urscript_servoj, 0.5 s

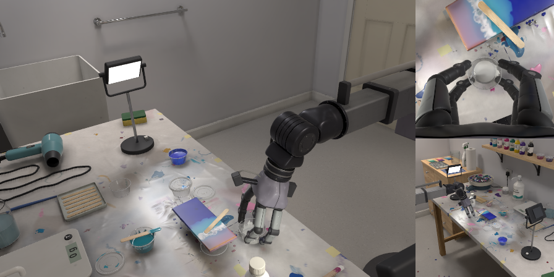R joints -89 126 120 -8 -72 114, 100 802 25, 13 31 -94, 92 -40 0, 46, tips 18 -31 146, 18 31 147, -18 28 147, -18 -29 147. Torso joints 687. Camera -353 1153 572, 77 -43 -48, -52 -85 -7
servoj([-1.5473, 0.126, 0.120, -0.1345, -1.2512, 1.9833])
rq_move(162)
set_thumb([0.018, -0.031, 0.146])
set_index([0.018, 0.031, 0.147])
set_middle([-0.018, 0.028, 0.147])
set_ring([-0.018, -0.029, 0.147])
set_torso([0.687])

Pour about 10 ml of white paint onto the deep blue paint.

rq_move(92)
set_thumb([0.019, -0.048, 0.146])
set_index([0.018, 0.048, 0.147])
set_middle([-0.018, 0.048, 0.147])
set_ring([-0.018, -0.048, 0.147])
